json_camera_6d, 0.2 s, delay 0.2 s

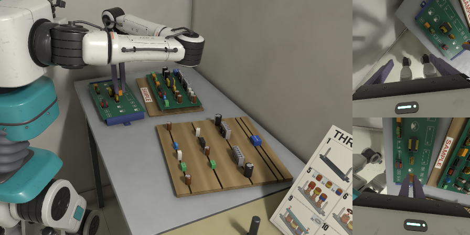R -209 -104 1154, -2 85 53, 93 -17 32, 12. L -448 -200 1152, -4 84 54, 97 15 -17, 128. Base. Camera 643, 3 -84 -54
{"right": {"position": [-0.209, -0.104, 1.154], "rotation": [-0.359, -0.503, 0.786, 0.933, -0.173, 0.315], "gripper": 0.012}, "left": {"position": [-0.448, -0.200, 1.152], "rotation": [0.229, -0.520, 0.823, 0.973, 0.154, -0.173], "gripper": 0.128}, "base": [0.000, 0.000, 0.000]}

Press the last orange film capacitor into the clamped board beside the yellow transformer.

{"right": {"position": [-0.288, -0.130, 1.212], "rotation": [-0.402, -0.505, 0.763, 0.915, -0.193, 0.354], "gripper": 0.000}, "left": {"position": [-0.448, -0.200, 1.151], "rotation": [0.229, -0.520, 0.823, 0.973, 0.153, -0.174], "gripper": 0.128}, "base": [0.000, 0.000, 0.000]}
